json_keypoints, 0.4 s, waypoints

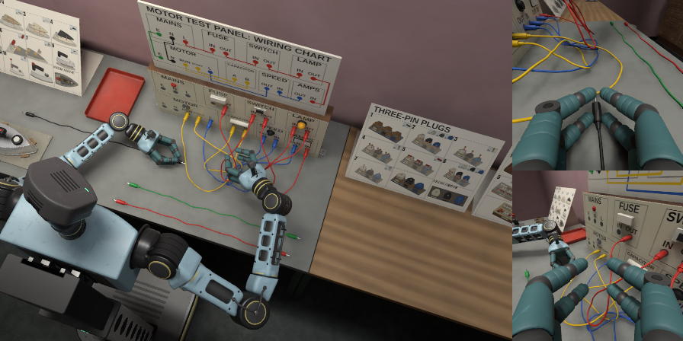R 448 -285 211, 55 78 -29, 82 -57 0, 22, tips 18 -19 131, 19 19 131, -19 20 131, -19 -19 131. L 458 -59 28, -12 -90 -42, -99 13 0, 3, tips 19 10 131, 19 -9 131, -19 -12 132, -19 13 132. Base. Camera -169 -526 1682, 38 10 -92, 32 -95 2
{"right": {"points": [382.4, -379.4, 245.9, 431.2, -273.5, 210.7, 465.4, -297.5, 210.7], "thumb": [18.5, -19.0, 130.9], "index": [18.6, 18.9, 130.8], "middle": [-18.6, 19.5, 131.0], "ring": [-18.6, -19.5, 131.0]}, "left": {"points": [472.8, 49.3, 78.3, 447.1, -57.1, 27.9, 469.9, -60.2, 27.9], "thumb": [18.6, 9.8, 131.2], "index": [18.6, -9.3, 130.9], "middle": [-18.6, -12.2, 132.2], "ring": [-18.6, 12.6, 132.3]}, "base": [0.0, 0.0, 0.000]}

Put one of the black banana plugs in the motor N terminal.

{"right": {"points": [382.6, -379.5, 245.7, 431.5, -273.5, 210.6, 465.6, -297.5, 210.6], "thumb": [18.5, -20.0, 130.8], "index": [18.6, 19.2, 130.9], "middle": [-18.6, 19.9, 131.1], "ring": [-18.6, -19.9, 131.1]}, "left": {"points": [472.8, 55.1, 80.7, 447.1, -51.3, 30.1, 470.1, -54.3, 30.1], "thumb": [18.6, 9.9, 131.1], "index": [18.6, -9.5, 130.8], "middle": [-18.6, -2.2, 128.2], "ring": [-18.6, 1.2, 127.0]}}
